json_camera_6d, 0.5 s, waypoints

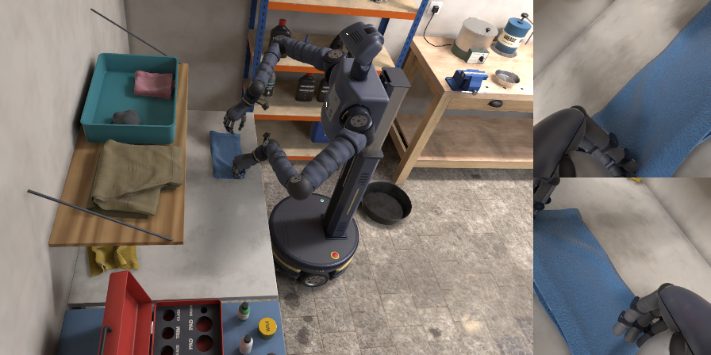R -146 -228 2013, -13 67 73, -80 37 -48, 29, tips 15 25 124, 21 69 126, 4 69 125, -13 70 121, -27 72 109. L -120 -22 1892, -19 66 73, 98 15 12, 0, tips 15 -39 124, 21 -52 126, 4 -49 124, -12 -47 122, -27 -49 109. Base. Camera 2204, 13 -67 -73
{"right": {"position": [-0.146, -0.228, 2.013], "rotation": [0.588, 0.646, -0.486, -0.798, 0.366, -0.479], "gripper": 0.029, "thumb": [0.015, 0.025, 0.124], "index": [0.021, 0.069, 0.126], "middle": [0.004, 0.069, 0.125], "ring": [-0.013, 0.070, 0.121], "little": [-0.027, 0.072, 0.109]}, "left": {"position": [-0.120, -0.022, 1.892], "rotation": [0.032, -0.734, 0.678, 0.982, 0.151, 0.117], "gripper": 0.000, "thumb": [0.015, -0.039, 0.124], "index": [0.021, -0.052, 0.126], "middle": [0.004, -0.049, 0.124], "ring": [-0.012, -0.047, 0.122], "little": [-0.027, -0.049, 0.109]}, "base": [0.000, 0.000, 0.000]}

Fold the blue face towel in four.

{"right": {"position": [-0.147, -0.227, 2.013], "rotation": [0.588, 0.646, -0.486, -0.798, 0.367, -0.479], "gripper": 0.030, "thumb": [0.015, 0.025, 0.125], "index": [0.021, 0.069, 0.125], "middle": [0.004, 0.070, 0.125], "ring": [-0.013, 0.070, 0.121], "little": [-0.027, 0.072, 0.109]}, "left": {"position": [-0.122, -0.029, 1.879], "rotation": [0.026, -0.734, 0.678, 0.990, 0.112, 0.083], "gripper": 0.000, "thumb": [0.018, -0.060, 0.115], "index": [0.019, -0.037, 0.120], "middle": [0.005, -0.044, 0.122], "ring": [-0.012, -0.048, 0.122], "little": [-0.027, -0.050, 0.109]}, "base": [0.000, 0.000, 0.000]}
